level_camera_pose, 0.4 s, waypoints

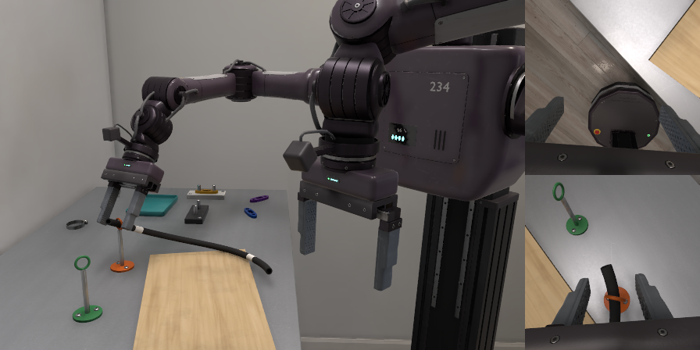R -280 304 800, -25 81 -52, -90 0 43, 51. L 101 239 501, 0 100 0, -63 0 78, 110. Camera 407, 0 25 97, 100 -1 0
R430576450475581448410500543051 L525560375500600500437500578110

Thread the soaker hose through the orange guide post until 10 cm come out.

R429575447481585451407500536051
